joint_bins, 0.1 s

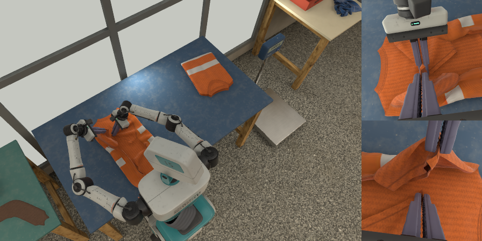R joints 78 1 -66 43 -96 77 -54, 614 65 39, 5 47 -88, 100 1 6, 5. L joints 79 28 -54 60 -85 91 -61, 611 121 147, 6 -59 -81, -100 -1 -7, 3. Torso joints 273. Base. Camera -280 251 1684, 38 -32 -87, -60 -80 3

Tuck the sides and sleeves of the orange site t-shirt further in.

127 128 128 127 128 127 127 13 128 128 128 128 128 128 128 0 128 128 128 128
